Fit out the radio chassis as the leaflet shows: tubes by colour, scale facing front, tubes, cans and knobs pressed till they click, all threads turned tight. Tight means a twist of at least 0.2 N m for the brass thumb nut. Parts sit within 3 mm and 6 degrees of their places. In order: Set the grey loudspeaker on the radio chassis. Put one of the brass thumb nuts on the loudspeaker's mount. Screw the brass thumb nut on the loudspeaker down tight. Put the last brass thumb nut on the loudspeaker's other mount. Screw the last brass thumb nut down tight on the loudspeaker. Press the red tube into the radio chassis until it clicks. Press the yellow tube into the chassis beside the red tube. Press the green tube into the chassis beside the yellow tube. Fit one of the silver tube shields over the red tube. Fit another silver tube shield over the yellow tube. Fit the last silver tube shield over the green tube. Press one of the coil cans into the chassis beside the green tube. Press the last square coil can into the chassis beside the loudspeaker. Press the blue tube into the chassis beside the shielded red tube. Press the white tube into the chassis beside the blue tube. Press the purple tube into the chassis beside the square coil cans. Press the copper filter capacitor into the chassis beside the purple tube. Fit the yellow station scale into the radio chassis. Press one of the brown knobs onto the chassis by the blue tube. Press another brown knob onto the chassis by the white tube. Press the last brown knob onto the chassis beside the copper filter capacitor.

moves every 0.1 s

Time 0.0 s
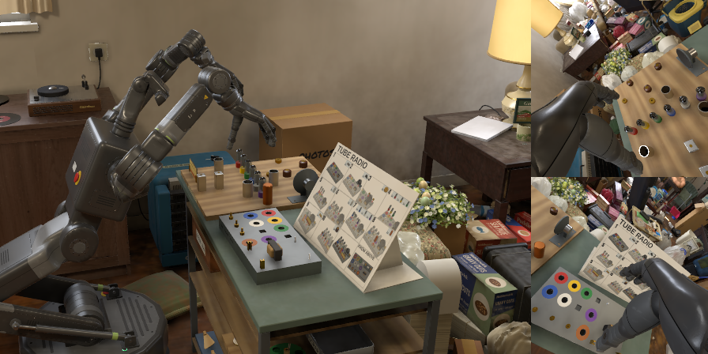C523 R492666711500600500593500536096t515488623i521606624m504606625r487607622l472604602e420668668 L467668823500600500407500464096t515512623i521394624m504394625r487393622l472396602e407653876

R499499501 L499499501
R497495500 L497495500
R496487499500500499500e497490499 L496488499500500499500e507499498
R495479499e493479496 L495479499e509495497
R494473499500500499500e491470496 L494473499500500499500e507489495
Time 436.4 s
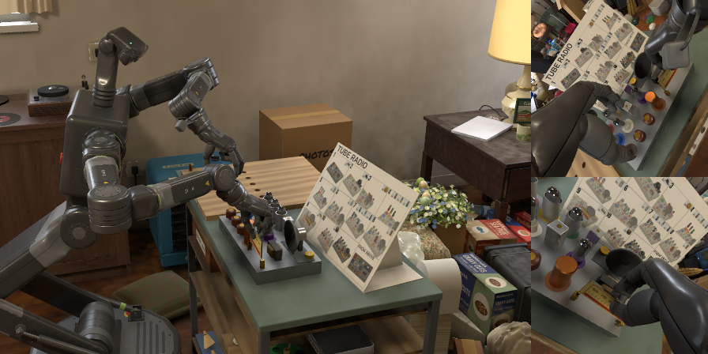C523 R498718672504600501593496536000t515539624i523554625m506552625r490542556l478541551e413670611 L472690711502600501402502520060t515491624i524416625m507416625r490460566l479460559e451640796

hold
hold
R498499501500498499500
R498499501500496499500t500515494m499491495r500501500
R498500501500496499500
R498500501501496499500
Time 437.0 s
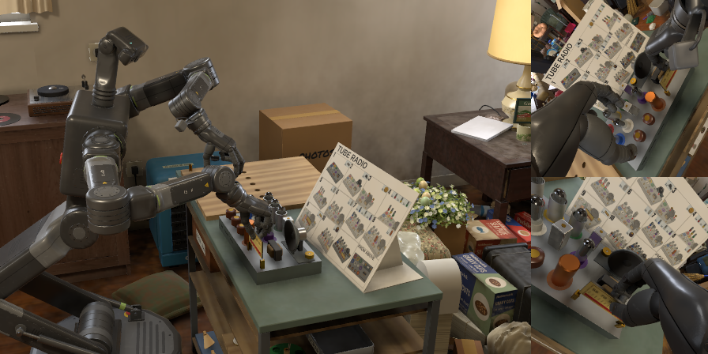C523 R497718672505600502591495541000t515539624i523553625m506552625r490543556l478541551e413670611 L472690711502600501402502520060t515491624i524416625m507416625r490460566l479460559e451640796

hold
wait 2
R499499500
R499500500
R499502500
R499503501
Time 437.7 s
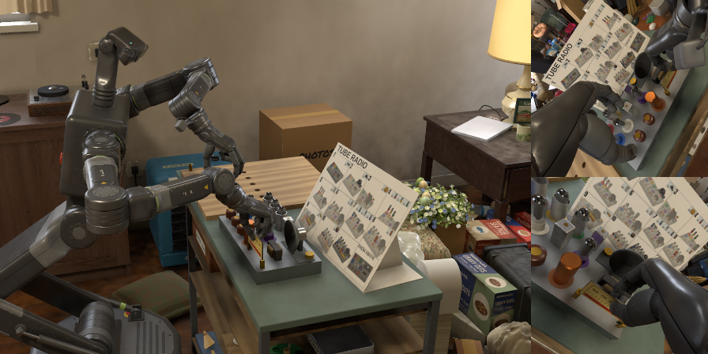C523 R497719672505600502590494542000t515539624i523553625m506552625r490543556l478541551e412670611 L472690711502600501402502520060t515491624i524416625m507416625r490460566l479460559e451640796

R499504501
R499504501
R499504501
R499504501
R499505501
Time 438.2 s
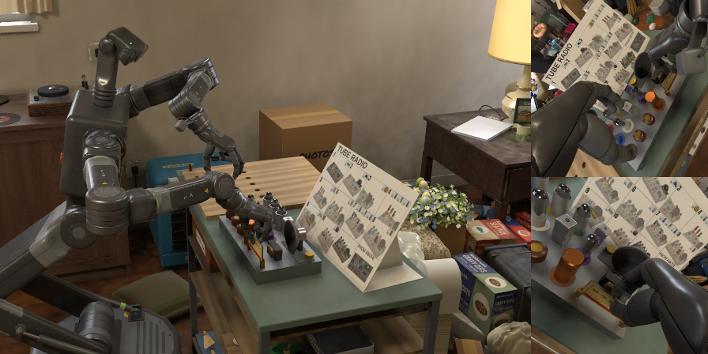C523 R497722672505600502590494542000t515539624i523553625m506552625r490543556l478541551e412670611 L472690711502600501402502520060t515491624i524416625m507416625r490460566l479460559e451640796

R499505501
R499505500
R499504500
R499504501
R499504501
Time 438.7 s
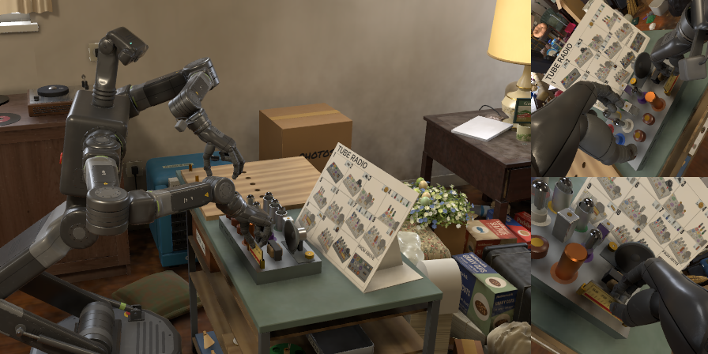C523 R497726672505600502590494542000t515539624i523553625m506552625r490543556l478541551e412671611 L472690711502600501402502520060t515491624i524416625m507416625r490460566l479460559e451640796

hold
hold
R499499501500500500500
hold
hold
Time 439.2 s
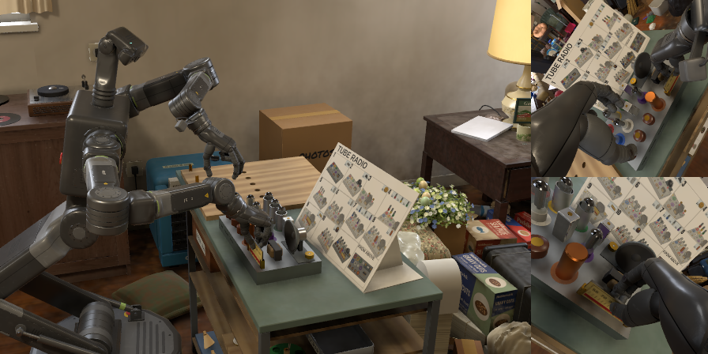C523 R497726672506600503590494542000t515539624i523553625m506552625r490543556l478541551e412671611 L472690711502600501402502520060t515491624i524416625m507416625r490460566l479460559e451640796

hold
R499498501
hold
hold
hold
Rt500514495i499494497m499491495
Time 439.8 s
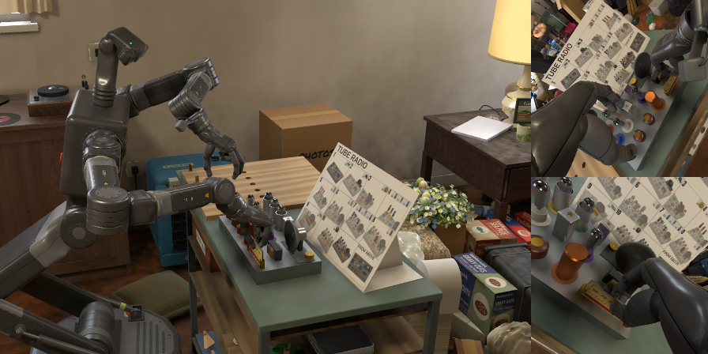C523 R497726672505600503590494542000t515539624i523553625m506552625r490543556l478541551e412671611 L472690711502600501402502520060t515491624i524416625m507416625r490460566l479460559e451640796

Rt500507498i500497499m500495498
Rt500499500i500500501m501500500
Ri500501500m500501500
Rt500499500i499502500m500502500
Rt500499499i500503499m500502499
Rt500497500i500503500m500503500
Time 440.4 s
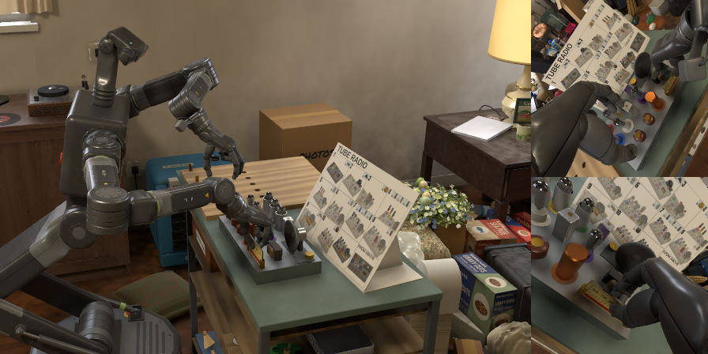C523 R497726672505600503590494542003t515536624i523555625m506554625r490543556l478541551e412671611 L472690711502600501402502520060t515491624i524416625m507416625r490460566l479460559e451640796

Rt500492500i500508500m500510500r500500503l500499501
Rt500494500i500507500r500498506l500498505
Ri501505500r500499504l500499504
Rt500499500r500497504l500500504
Rr500498504l501499504
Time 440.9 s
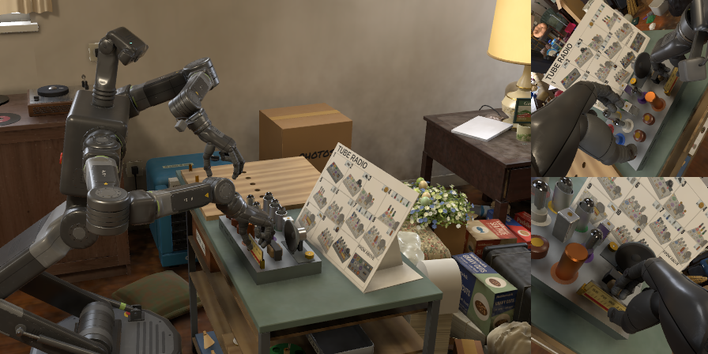C523 R497726672505600503590494542019t515530624i524564625m506564625r490541561l478540555e412671611 L472690711502600501402502520060t515491624i524416625m507416625r490460566l479460559e451640796

Rl501499504
R499495501
R498488500t500499500i500501500m500501500r500501502
R498477499t500494500i500507500m500507500
R497466497t500488500i500512500m500512500
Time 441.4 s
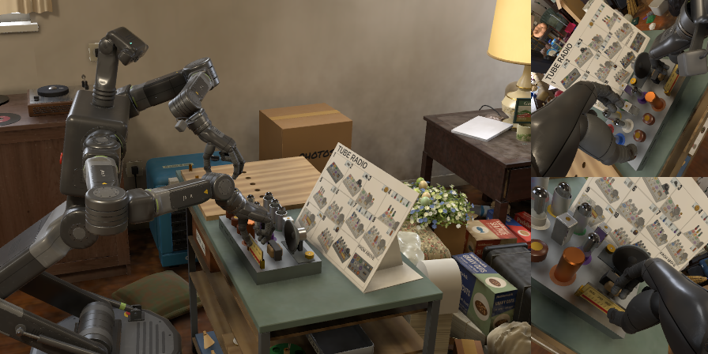C523 R497723672505600503590494542021t515529624i524564625m506565625r490540566l479539559e412670611 L472690711502600501402502520060t515491624i524416625m507416625r490460566l479460559e451640796

R493463487t500484500i500516500m500516500
R487468474t500486500i500514500m500514500
R484474467
R484476467
R487480473
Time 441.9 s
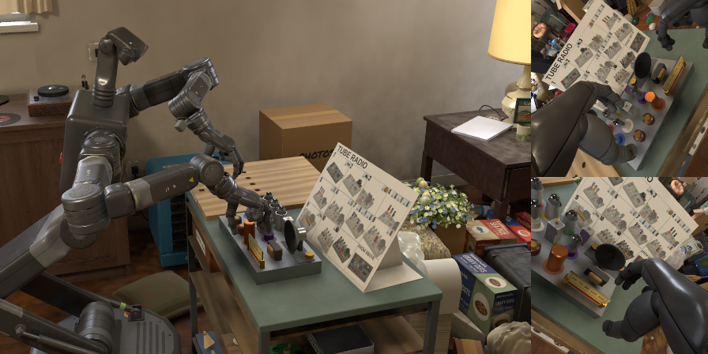C523 R492706660506600503590494542059t515510624i524584625m506584625r490541566l479539559e399669609 L472690711502600501402502520060t515491624i524416625m507416625r490460566l479460559e451640796

R490486481
R494491489
hold
hold
hold
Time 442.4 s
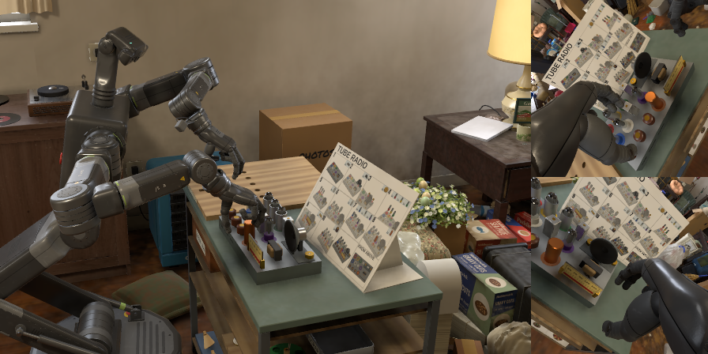C523 R488701653506600503590494542060t515510624i524584625m506585625r490541566l479539559e395669608 L472690711502600500402502520060t515491624i524416625m507416625r490460566l479460559e451640796

hold
hold
hold
hold
hold
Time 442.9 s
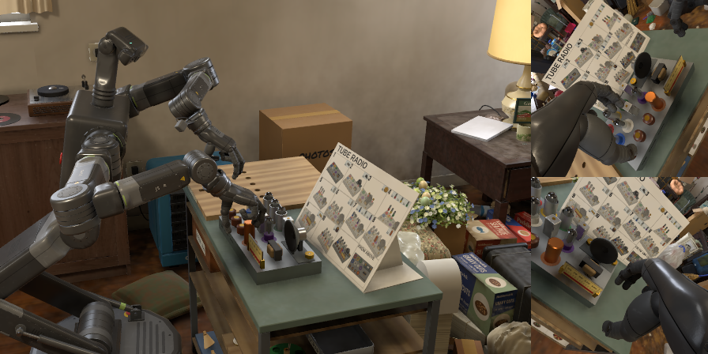C523 R488701653505600503590494542060t515510624i524584625m506585625r490541566l479539559e395669608 L472690711502600501402502520060t515491624i524416625m507416625r490460566l479460559e451640796

hold
hold
hold
hold
hold
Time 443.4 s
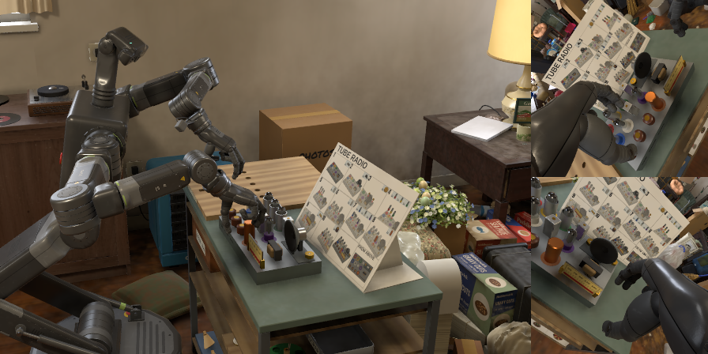C523 R488701653505600503590494542060t515510624i524584625m506585625r490541566l479539559e395669608 L472690711502600501402502520060t515491624i524416625m507416625r490460566l479460559e451640796

done
